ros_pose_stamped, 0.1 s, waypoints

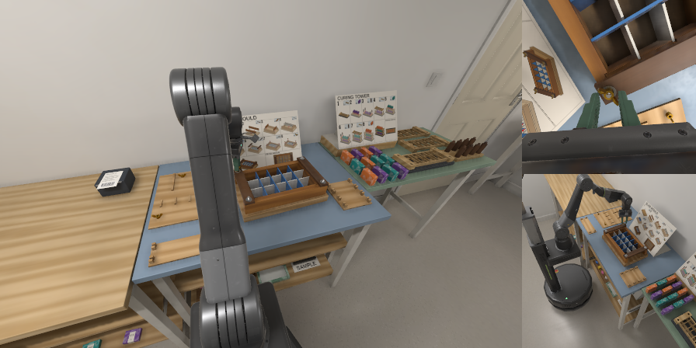R 614 -102 983, -1 0 -100, -94 33 0, 27. Base. Camera -84 -24 1490, 75 -20 -62, -26 -97 0
pose: {position: {x: 0.6144, y: -0.1018, z: 0.9833}, orientation: {x: 0.578, y: -0.816, z: 0.000, w: 0.004}}
gripper: {position: 0.0266}
base: {forward: 0.0000, left: 0.0000, turn_left: 0.000}

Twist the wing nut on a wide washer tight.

pose: {position: {x: 0.6414, y: -0.0530, z: 1.0032}, orientation: {x: 0.574, y: -0.819, z: 0.001, w: 0.002}}
gripper: {position: 0.0302}
base: {forward: 0.0002, left: -0.0001, turn_left: 0.000}
